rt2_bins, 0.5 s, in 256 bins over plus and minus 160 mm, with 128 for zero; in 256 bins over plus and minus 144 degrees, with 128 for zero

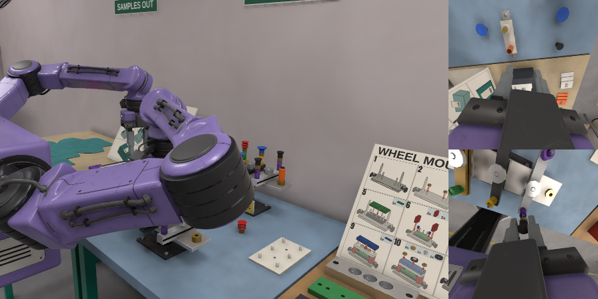R 337 -199 147, 0 0 -100, 55 -84 0, 20. L 492 147 172, 0 -1 -100, -96 27 0, 38. Base. Camera -80 -779 477, 69 67 -27, 70 -71 4

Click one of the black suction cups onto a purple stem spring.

0 128 129 119 128 128 128 255 128 128 128 128 128 128 152 128 128 128
